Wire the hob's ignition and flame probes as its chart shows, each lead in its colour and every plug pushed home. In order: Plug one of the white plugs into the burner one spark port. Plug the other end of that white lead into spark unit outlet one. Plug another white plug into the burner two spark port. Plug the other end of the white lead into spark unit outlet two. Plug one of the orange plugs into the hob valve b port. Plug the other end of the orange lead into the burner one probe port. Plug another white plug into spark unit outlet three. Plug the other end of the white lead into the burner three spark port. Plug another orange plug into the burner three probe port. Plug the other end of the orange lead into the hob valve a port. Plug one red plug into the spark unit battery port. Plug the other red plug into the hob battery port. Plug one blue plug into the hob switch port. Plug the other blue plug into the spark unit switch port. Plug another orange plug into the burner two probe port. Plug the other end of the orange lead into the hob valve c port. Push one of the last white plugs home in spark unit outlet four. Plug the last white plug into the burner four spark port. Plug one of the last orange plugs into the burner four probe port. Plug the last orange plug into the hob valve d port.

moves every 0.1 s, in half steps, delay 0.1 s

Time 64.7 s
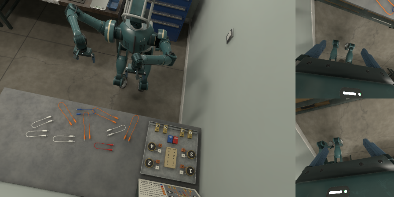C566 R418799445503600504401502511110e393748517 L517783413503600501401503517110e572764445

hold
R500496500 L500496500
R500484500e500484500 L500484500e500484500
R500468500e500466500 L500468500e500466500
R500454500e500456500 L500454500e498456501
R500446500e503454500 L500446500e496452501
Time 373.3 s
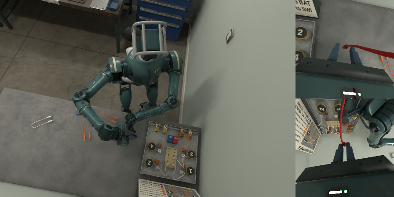C566 R520769304573568508487502599011e434754350 L505819299487579441405507531033e576780366

hold
L501498502500500500467
hold
hold
hold
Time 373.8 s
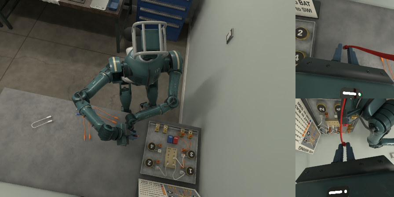C566 R520769304573568508487502599011e434754350 L505819299487579441405507531014e576780366

hold
hold
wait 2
R497500500501494502500 L504500499500498500500
R494502500500490503500 L507500499
R492504499498486507500 L511500501501498502500
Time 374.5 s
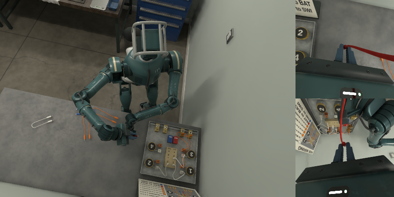C566 R519769304572568510485501599011e435754350 L505819299487579440405507530011e576780366

R489506499498482510500 L515498503501496502500
R489506499496476511500 L521498500502494499500
R486508499498472513500 L526498499502494499500e517492498
R486510499496472514500 L525496502500494500500
R487510498493472514500 L525496502500494500500
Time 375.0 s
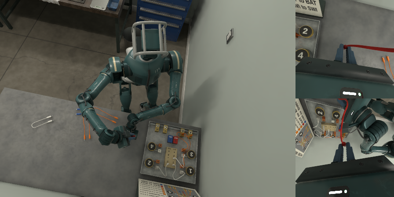C566 R515771304563574522466501594011e441753347 L510818300489580441404507526011e580779366

R487510498493470514500 L527498503500494500500
R489510499493470514500 L528498502502494499500
R490512498490472513500 L528498502503494500500
R490510498489472512500 L527496503501494502500
R492510497491472511500 L527498503500494500500
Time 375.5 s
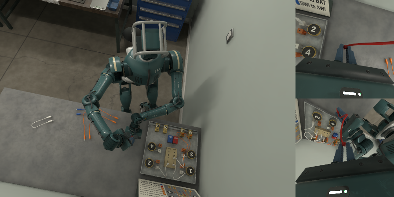C566 R511774303546583532441501581011e451750344 L517817301493580441402506521011e586779365

R493512498489472512500 L528498502502494499500
R493512498489472512500 L530498501502494499500
R495512497488472510500e517486501 L530498504500494500500
R497514497487472509500 L531498502500494500500e525494502
R496512498485472510500e505482506 L530498501500494500500
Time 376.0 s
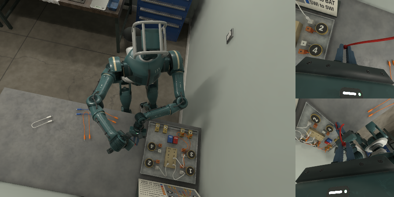C566 R508777302528590533421502562011e457748343 L525817302496581441401506515011e592779366

R499514498485474510500 L530498501500494500500
R500514497485474507500 L530498504502496499500
R502516496484474506500 L531496502503494500500
R503516495482474507500 L530498501501494502500
R506516495481474506500 L530498501500494500500
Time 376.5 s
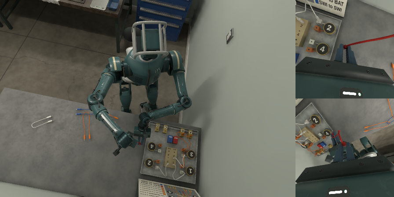C566 R507781300513596524408502539011e457745343 L534816302499581442401506510011e599779367

R509516495483474504500 L531498502500494500500
R510518497483474504500 L530498504500494500500
R512518495481474503500e491496505 L531500502502494499500
R513516494481474503500 L531500502502494499500e524492506
R513516494482474500500 L534498503500494500500
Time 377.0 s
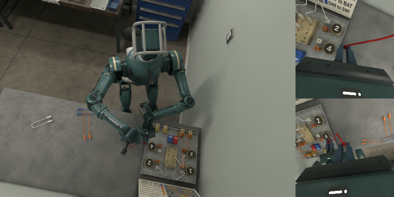C566 R510786298504600509401502514011e456745344 L542816303503581442400506504011e605779368

R516518494482474500500 L532498504500494500500
R517520496482474500500 L535500504502494499500
R517518496482474497500 L535498504500496500500
R517518496483472496500 L537496503500494500500
R520518496483472496500 L538498501500494500500
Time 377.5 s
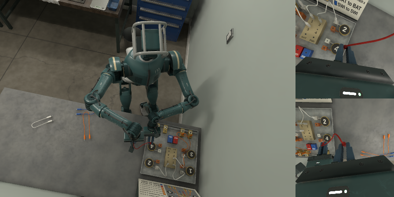C566 R514791295504600492401503489011e452747344 L551815305506581442400506499011e612778370

R522518495483474496500 L539498503500494500500
R523518496485474495500 L542498503500494500500
R524518498485472495500 L542496503500494500500
R528518499486472493500 L544496505503494500500
R534520500486472493500 L546496505502494499500e534492518
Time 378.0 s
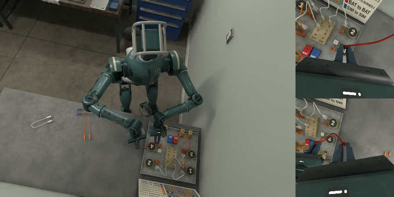C566 R521795293512597478407503462011e449750344 L562814306509581443400506493011e619779374

R540520500486472493500 L549496505500494500500
R544520502488472492500 L549496505500494500500
R548520504489470491500 L554496504500494500500
R549520505489470491500 L554496504500494500500
R553520507489470491500 L556496504500494500500
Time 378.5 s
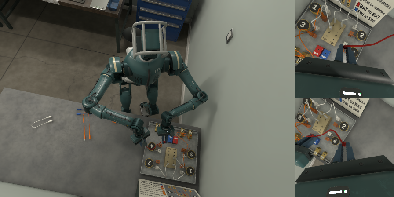C566 R534800293525593472421503438011e449755343 L576813307512582444401506488011e628778379

R556520507489472491500 L556496504500492500500
R558520506491472489500 L556494504500492500500e533492527
R559522507494470490500 L559494504500494500500
R552518505495474491500 L554494504500496500500
R546514508495478491500 L545496503500496500500
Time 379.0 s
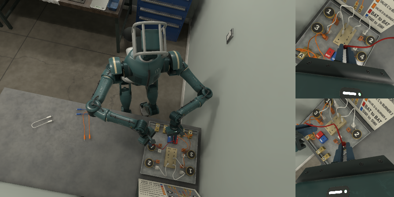C566 R550806295541587474442503418011e454762340 L592812309516582444402506481011e638777386

R534512505496484493500 L532498504500496500500
R522508505496490495500 L523498502
R511504504499496498500
R503500500500498500500e504494499
L500500500
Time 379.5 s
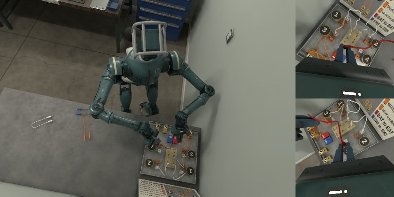C566 R560808297549584477454503411011e458766339 L600811309517582445402506479011e642777390

R500500500
hold
hold
R501504502 L501506504
R501510502 L504512507
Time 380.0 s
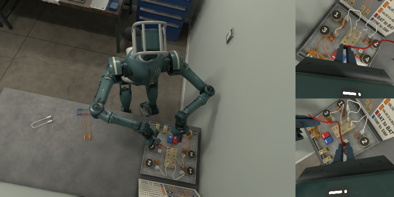C566 R560808297549584477454503411011e458765339 L600811310517582445402506479011e642777390

R504516505 L506522513499500498500
R507520505 L507530518
R508524506 L507538520
R508528506 L508544522497498500500
R509528508 L507550520
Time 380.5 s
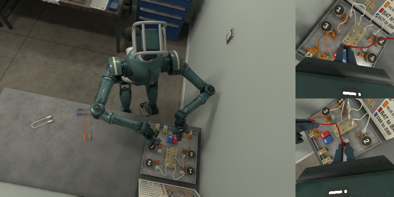C566 R561814298549584477454503411011e458767339 L602819314518581444402507479011e644780394

R509530508 L509550516e509516516
R507530508 L506552510
R505528506500502500500 L505550509
R507524505 L504546507
R507518505 L504538505
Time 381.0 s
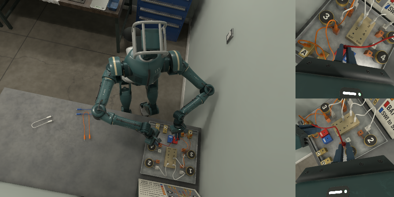C566 R563822300549584477454503411011e460771338 L603833318518580444403507478011e646786398

R504514502 L503528503
R503510500 L501518502
R501504502 L500510500
hold
hold
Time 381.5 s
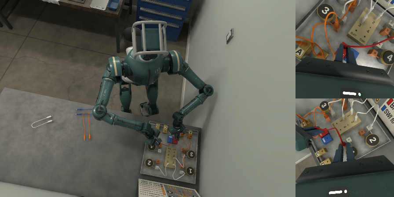C566 R564825301549584477454503411011e461773338 L604839318518580443403507478011e646789399

hold
L500502500
L499506498
hold
L500502500
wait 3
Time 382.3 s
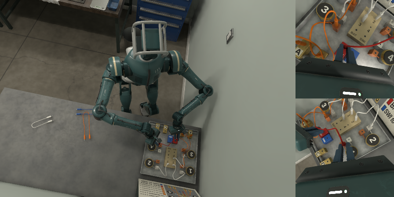C566 R564825301549584477454503412011e461773338 L604840318518580443403507478011e646790399

L500500500
L500506500
L500510500
L500514500
L502514499
L502514499
L502516499500500500500
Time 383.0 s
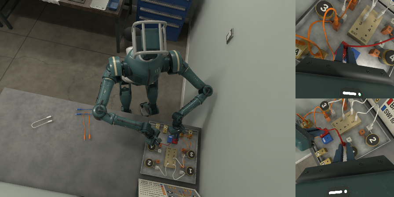C566 R564824301549584477454503411011e461773338 L603842318518580443403507478011e645791399

L502518499
L502518499
L502518499
L502516499
L502518499
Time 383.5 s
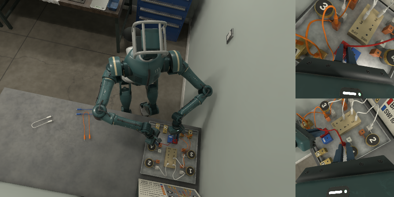C566 R564824301549584477454503411011e461773338 L603843318518580442403507478011e645791399

L502520499
L502522499
hold
hold
L502524499
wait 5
L502522499
hold
hold
L502514499
L502506499
L502504499
hold
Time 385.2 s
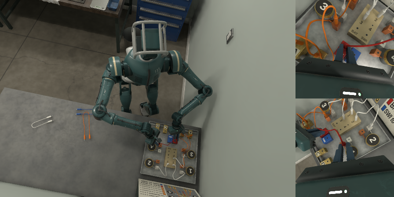C566 R564825301549584477454503412011e461773338 L603843318518580443403507478011e645792399

hold
L502502499
L500500497
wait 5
L502498499
L502496499
hold
hold
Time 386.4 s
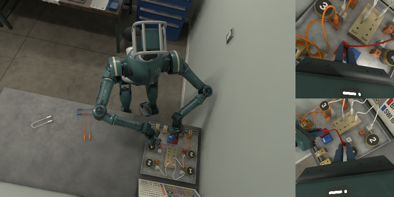C566 R564825301549584477454503412011e461773338 L603843318518581444403506478011e645791399

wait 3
L502498499499500498514
L502500499
hold
hold
L498502501
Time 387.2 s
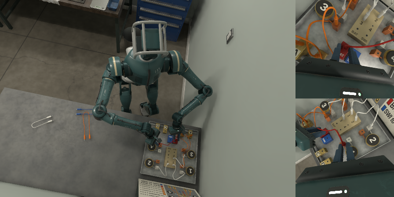C566 R564824301549584477454503411011e461773338 L604843318518580443403507478025e645791399

hold
hold
hold
L498494507
R502500499 L496488514
R503500497 L496478520
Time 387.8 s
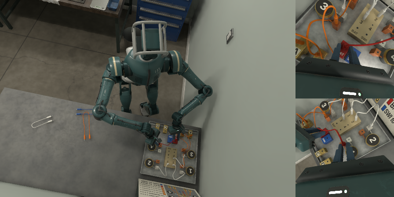C566 R564825301549584477454503412011e461773338 L603842319518580443403507478025e645791399

R505498496 L494470524
R506496495 L491458523
R509496495 L491450523501500502500
R512496492 L493446519504500502500
R518494490 L495444515507502502504
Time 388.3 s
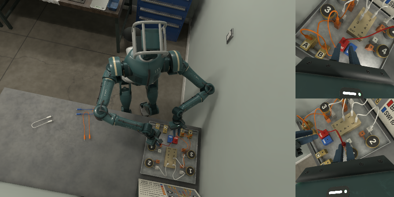C566 R566824300549584477454503411011e463773338 L601831325518581444403506479025e648788401

R522494489 L496442511510502502500e506466495
R525494489498500501500e529490496 L499444511513502502500
R529494488 L498442510513504502500
R532492488 L495440510513504502500
R535500488 L495444510514504504500
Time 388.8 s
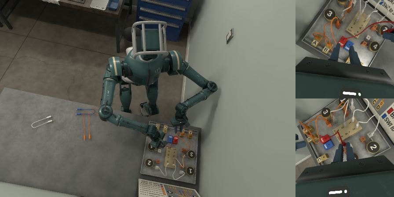C566 R573822296548584477454502411011e470771337 L601815328514586451402506482029e649779400

R541500486 L492444509513504502500
R549502484 L492444509513504502503
R554504483 L491446511513504502500
R558506484 L491450511510504502500
R558506487 L491454508510504502495
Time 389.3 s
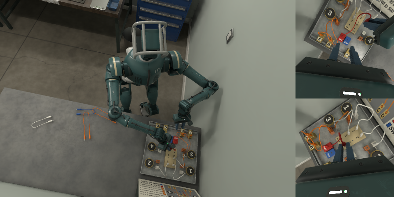C566 R586823292548585477454502411011e484773338 L598799331510592461401505486032e647772397

R558510487 L492458507510504502500
R553518488 L492464507508502501500
R539532493 L494478505506502500500
R523546502
R511556506e512522508
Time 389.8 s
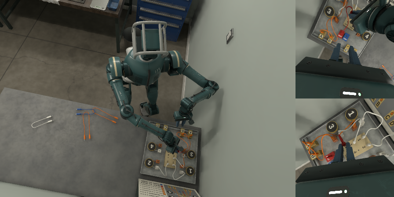C566 R599829290548585477454502411011e502777343 L597790332508594468401505490027e644767393

R504558507
R498550507
R492542507
R491530502
R491522502
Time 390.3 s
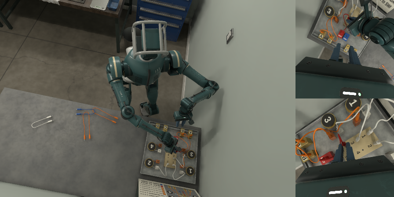C566 R599842292548584477454502411011e503783344 L597790332508594468401505490027e644766394

R494510500
hold
R500500500
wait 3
R500504500
R500506500
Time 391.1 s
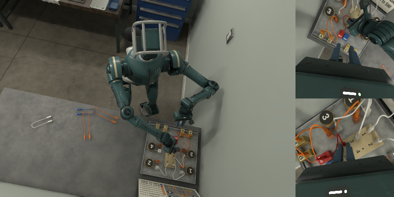C566 R598845292548584477454502411011e502785344 L597790332508594468401505490027e645766394

R500506500
R500502500
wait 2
R500502500
R500508500
R500514500
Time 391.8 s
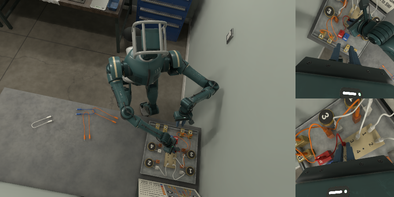C566 R598846292548584477454502411011e502785344 L597790332508594468401505490027e645766394

R500514500
R500516500
R500516500 L502500499
R500516500
R500518500
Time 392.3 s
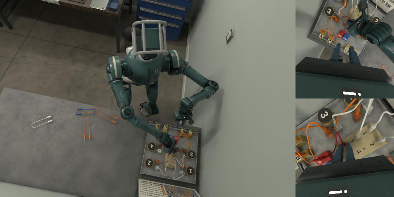C566 R598847292549584476454502411011e503787345 L596790332508594468401505490027e644766394

R500520500
R500518500
R500518500
R500520500
hold
R500522500
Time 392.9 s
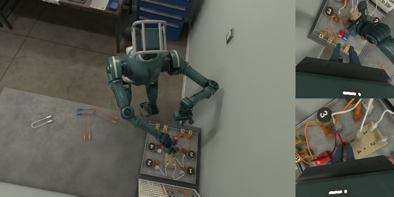C566 R599849292549584476454502411011e503788345 L596790332508594467401505490027e645766394

R500524500
hold
hold
hold
R500526500
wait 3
R500524500
hold
hold
R500516500
R500506500
hold
